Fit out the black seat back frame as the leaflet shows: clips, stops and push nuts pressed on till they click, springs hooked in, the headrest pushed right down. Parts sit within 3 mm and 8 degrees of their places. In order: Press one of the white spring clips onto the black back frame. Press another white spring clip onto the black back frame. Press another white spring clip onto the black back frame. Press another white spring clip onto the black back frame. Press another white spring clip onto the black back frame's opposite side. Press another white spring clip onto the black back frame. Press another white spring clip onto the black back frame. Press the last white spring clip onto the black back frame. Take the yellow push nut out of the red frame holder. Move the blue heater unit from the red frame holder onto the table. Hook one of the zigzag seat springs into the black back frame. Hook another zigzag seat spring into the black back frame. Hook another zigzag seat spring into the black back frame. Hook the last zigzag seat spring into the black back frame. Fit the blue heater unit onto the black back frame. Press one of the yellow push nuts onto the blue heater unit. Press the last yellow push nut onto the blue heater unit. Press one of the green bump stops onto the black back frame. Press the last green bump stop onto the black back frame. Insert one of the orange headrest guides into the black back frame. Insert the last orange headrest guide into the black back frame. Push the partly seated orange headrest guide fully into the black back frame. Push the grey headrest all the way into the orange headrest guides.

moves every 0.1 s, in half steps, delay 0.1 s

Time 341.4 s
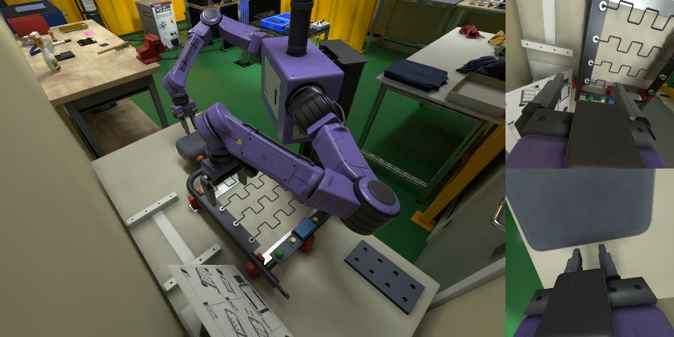C547 R428664461517597481425500433033e453579541 L480629347500600500574500567094e554599315

R472396533500502500540
R484382520500500500522e526462519
R493386511e525462515
R495408506e515472506
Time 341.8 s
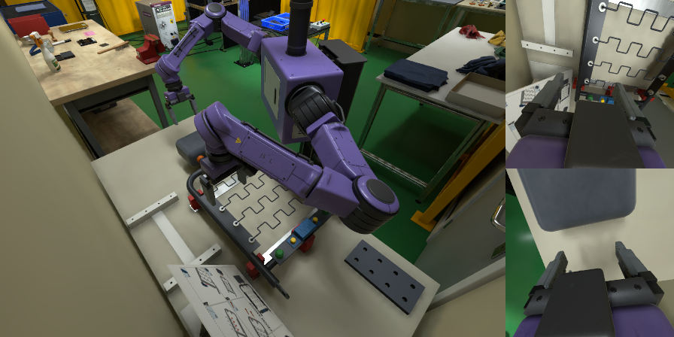C547 R423648467516597480425499434094e459573546 L480629347500600500574500567094e553599315

R498434504e510478501
R498462502
hold
hold
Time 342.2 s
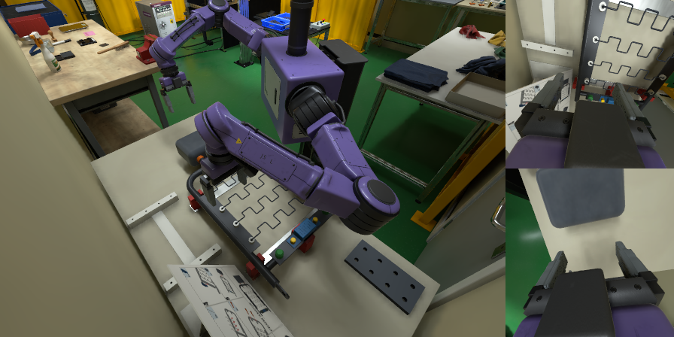C547 R422637468517597480425499434094e460570547 L480629347500600500574500567094e553599315

hold
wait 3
R500500498 L502498498
hold
hold
